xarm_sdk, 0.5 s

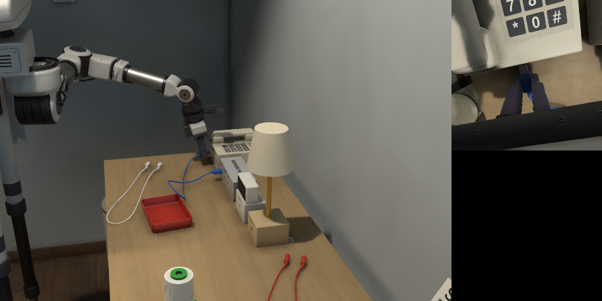R 712 245 790, 21 0 -98, 1 -100 0, 15. Base. Camera 418 -1404 1494, 20 90 -38, 98 -22 0
arm.set_servo_cartesian([712.2, 245.3, 790.0, -179.9, -12.4, 0.5])
arm.set_gripper_position(115)
base.move(0.0, 0.0, 0.0)

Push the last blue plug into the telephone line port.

arm.set_servo_cartesian([718.6, 245.8, 790.1, -179.8, -13.1, 0.6])
arm.set_gripper_position(60)
base.move(0.1, 0.0, 0.0)
